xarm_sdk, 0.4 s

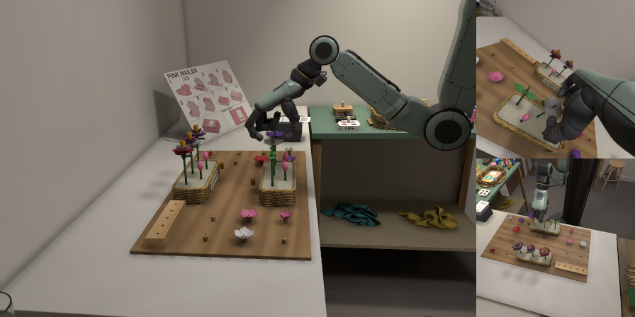R 483 248 929, 2 1 -100, 80 60 2, 33, tips 21 20 132, 21 92 133, 8 52 89, -13 48 79. Base. Camera -197 1060 1261, 67 -66 -34, -72 -70 -4
arm.set_servo_cartesian([482.7, 248.2, 929.2, 178.8, 0.3, 126.7])
arm.set_gripper_position(242)
arm.move_thumb(21.1, 20.2, 131.8)
arm.move_index(21.3, 91.8, 133.3)
arm.move_middle(8.2, 52.4, 88.6)
arm.move_ring(-13.1, 48.4, 78.7)
base.move(0.0, 0.0, 0.0)

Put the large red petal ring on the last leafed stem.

arm.set_servo_cartesian([509.8, 227.5, 958.2, 179.1, 0.1, 132.2])
arm.set_gripper_position(243)
arm.move_thumb(21.0, 20.1, 131.8)
arm.move_index(21.3, 91.9, 133.3)
arm.move_middle(8.2, 52.4, 89.4)
arm.move_ring(-13.0, 48.4, 79.5)
base.move(0.3, 0.0, 0.0)
